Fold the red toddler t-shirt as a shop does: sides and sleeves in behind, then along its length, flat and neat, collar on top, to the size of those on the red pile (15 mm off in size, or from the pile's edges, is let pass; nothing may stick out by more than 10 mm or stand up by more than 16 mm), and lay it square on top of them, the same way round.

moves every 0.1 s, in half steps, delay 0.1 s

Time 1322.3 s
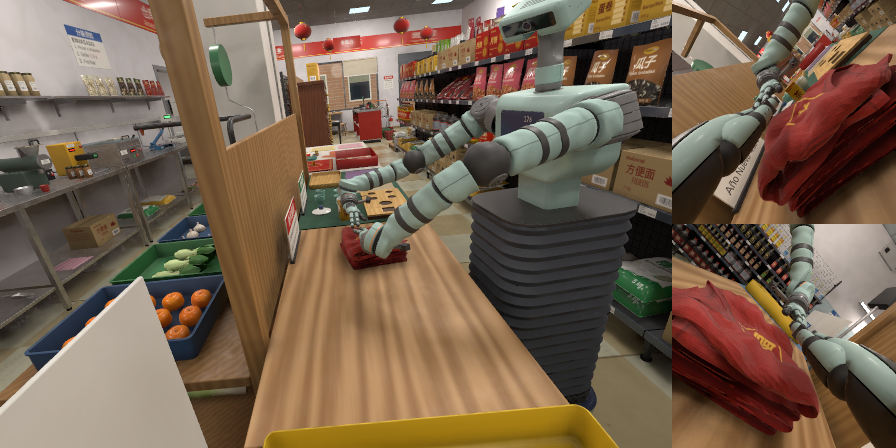C521 R505609506499590456499456410024t546588562i522620581m504628585e571564563 L510610466489590543524544413024t547413562i523379581m504373589e573535409

R504504499 L504502501
R502510498502500500500 L508510500
R502518498 L510518500
R502524498 L510522500
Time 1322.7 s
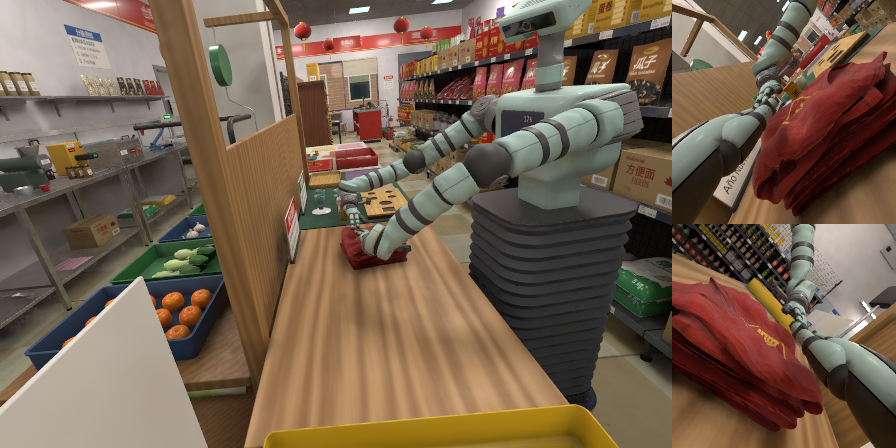C521 R504612506499590456499456410024t546588562i522620581m504628585e571564561 L511612466489590543524544413024t547413562i523379581m504373589e573537409

R502530498 L510528502
R502530498 L508532502498500502500
R502530500 L506532499
R506526501e469460427 L504528499
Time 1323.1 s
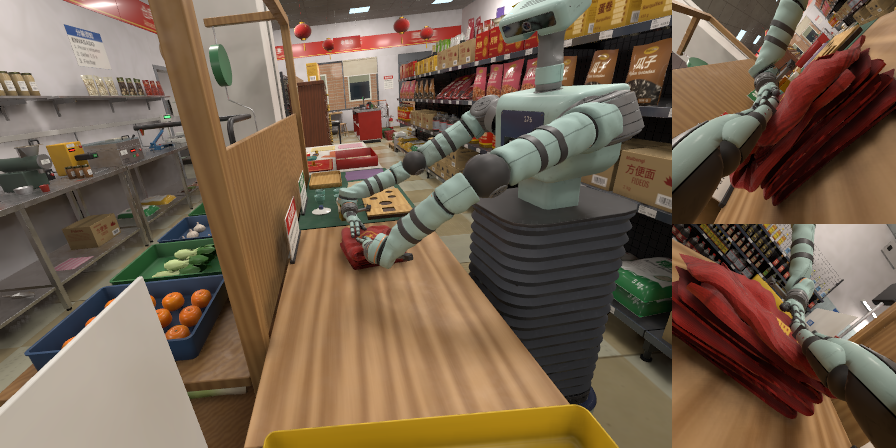C521 R504620506499590456499456410024t546588562i522620581m504628585e568563552 L512620466488590542524543413024t547413562i523379581m504373589e574544411

R509512498e478466444 L504522499
R511500498e489486477 L502514500
Re498500498 L504506501m500497496
Lm500497496
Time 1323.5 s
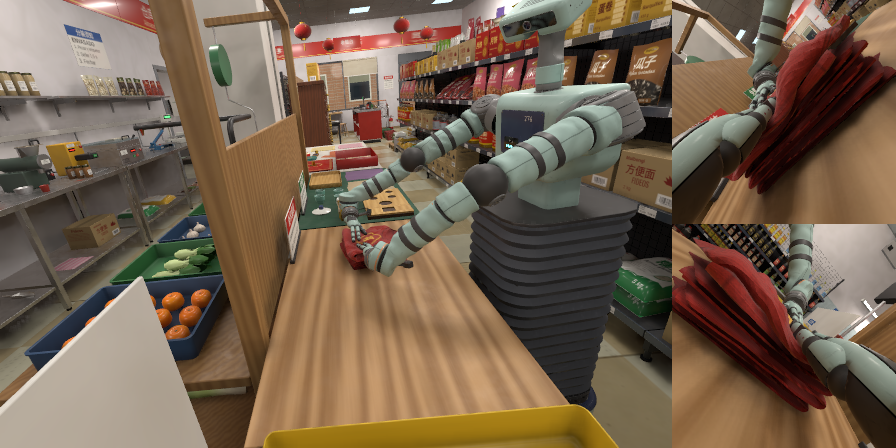C521 R504622506499590456499456410024t546588562i522620581m504629585e565558545 L512623466488590542524544413024t547412562i523379581m504373588e575548414

R506496501500500498500 Lm500497495
Rt501499500 Lm500497495
Lm500497495
Lm500497495
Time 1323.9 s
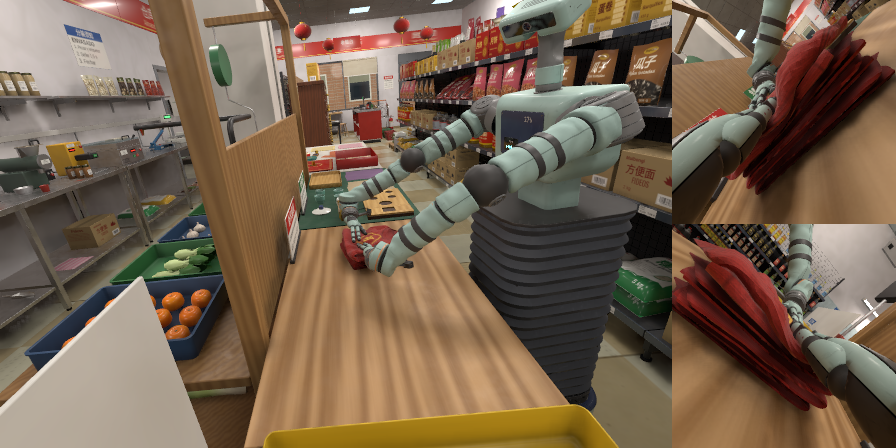C521 R504622506500590456499457410025t547587562i522620581m504629585e565558545 L512624466488590542524544413025t547412562i523379581m504371586e575548413

Lm500497494
Rt500500501 Lt500501501i499501501m500497494
Rt500500501 Lm500497493
Lt500501501m500497493
Lm500499497
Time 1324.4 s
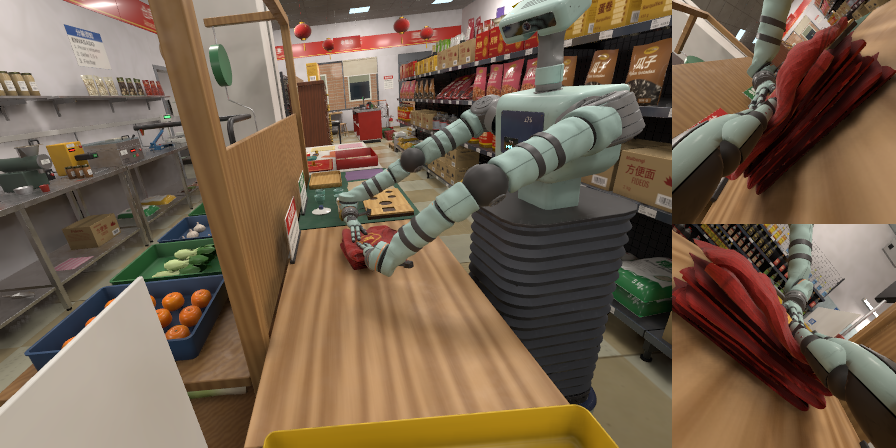C521 R504622506500590456499456410025t547587563i522620581m504629585e565558545 L512624466488590542524543413026t546413563i522380581m504368582e575548414

Lm500501502
Lm500505508
R504490499500500502500t500500499e506510518 L502490498m500504506
R504482501e520530548 L502480498
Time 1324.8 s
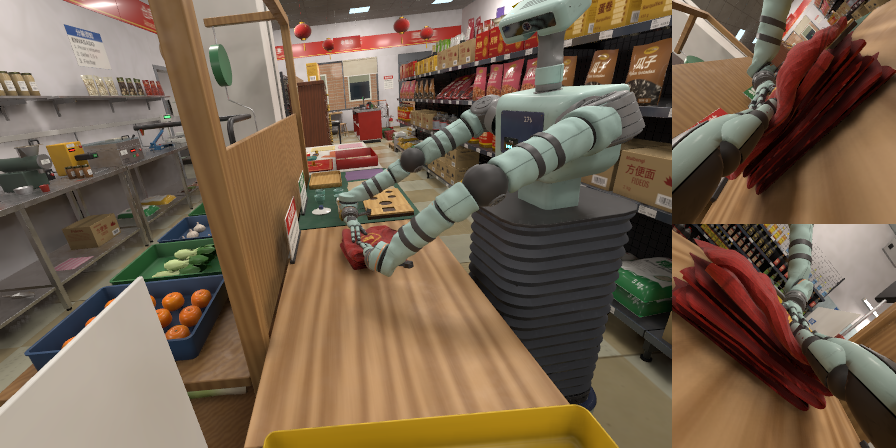C521 R504622506500590456499456410025t547587563i522620581m504629585e566559547 L512623466488590542524543413026t546413563i522380581m504370584e575547413

R510470500e526536564 L504468501502498500500
R510456502e524526557 L506454501e491458486
R512448501 L508446500t500499499e491448484
R515448499 L510446500i501500500e494454482
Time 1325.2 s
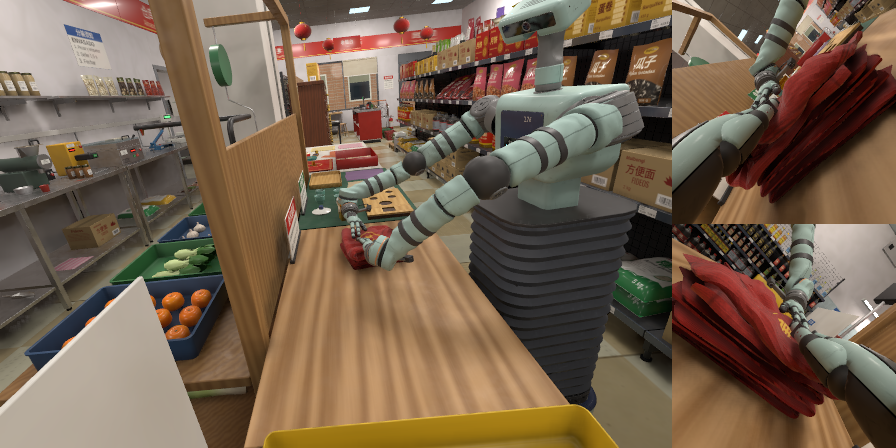C521 R505616507500590457499457410025t547587562i522620581m504629585e571565560 L512616466488590542524544414025t546413563i522380582m504371585e573538409

R516454500 L510452500e495462485
R518464500 L512466501e496474489
R516478500 L510478500e500486492
R508488500
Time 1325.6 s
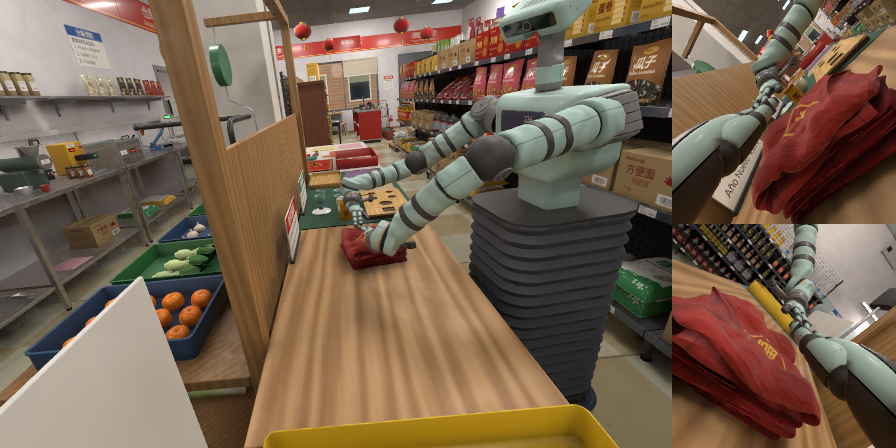C521 R508607507499590457499457410025t547587562i522620581m504629585e574567568 L514608467488590542524544414024t547412562i523380582m504371585e573531405

hold
hold
hold
R504494501504502501500 L504494499496500499500
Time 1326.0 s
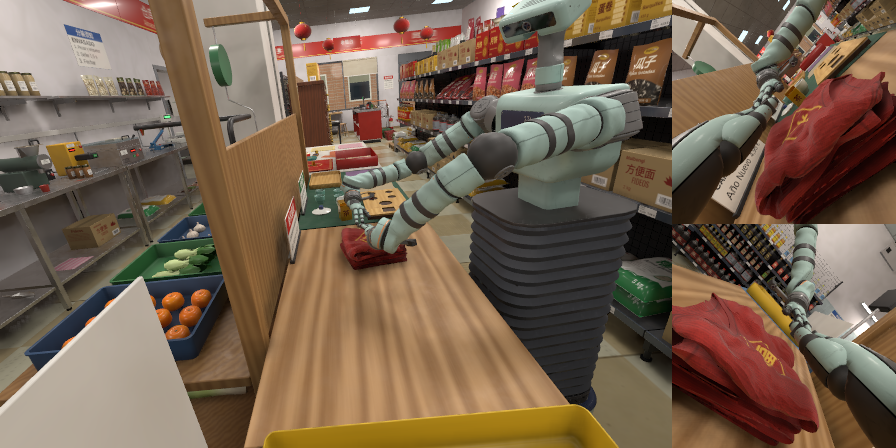C521 R508607507500590456499456410025t547587562i522620581m504629585e574566568 L514607466488590542524544414024t546412562i523380582m504371585e573531405

R503490503506504501500 L504488499493498496500
R503484505510504500500 L505482497489496495500
R503480505515506499500 L507480495485494494500
R505478503516508500500 L507476495483490494500
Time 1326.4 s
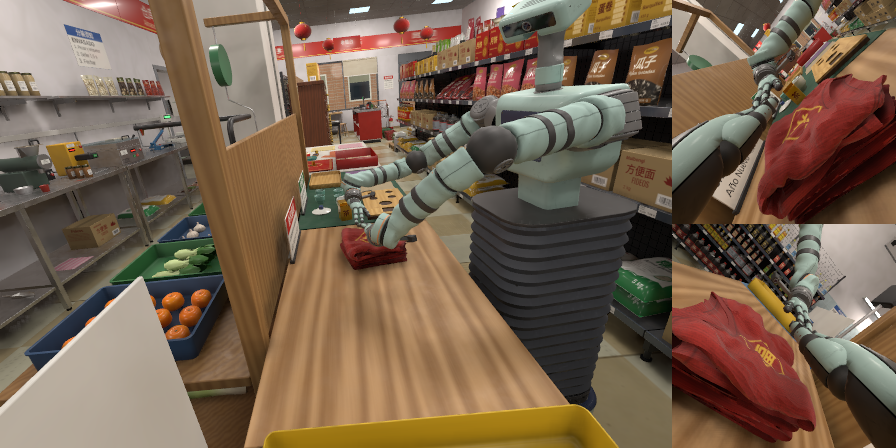C521 R508605508498593464496464407025t547587562i522620581m504629585e575565572 L515605466490593535528536411024t546412562i523380582m504371585e573524405

R507476504519508498500 L509476496481490494500
R507474504521508499500 L511474498481490494500
R507474504521508499500 L509474498481490494500
R507472504519510498500 L509474498481490494500
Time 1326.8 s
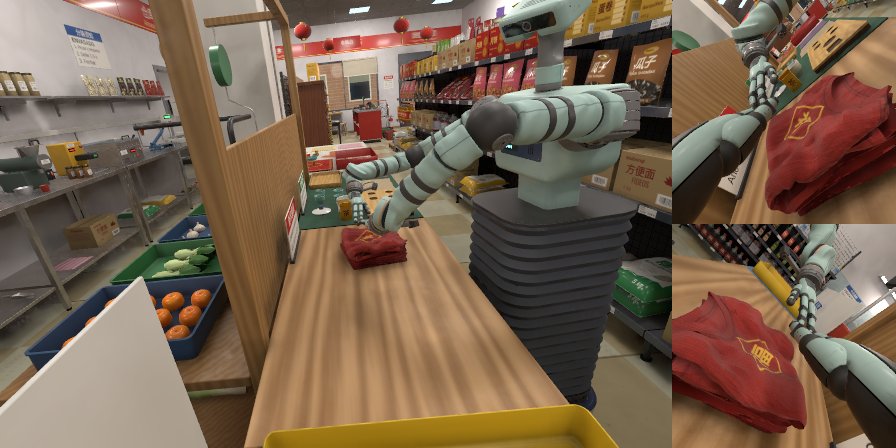C521 R509601509497597476490476403025t547587562i522620581m504629585e574560577 L516601465492597522536524410024t546412562i523380582m504371585e572512408

R508472502519510496500 L509474498481490492500
R508474502519508496500 L508472500481490492500
R508474500519508496500e492484498 L508472502481490492500e502454546
R508472500519508496500e484464500 L508472500482490490500e504458546
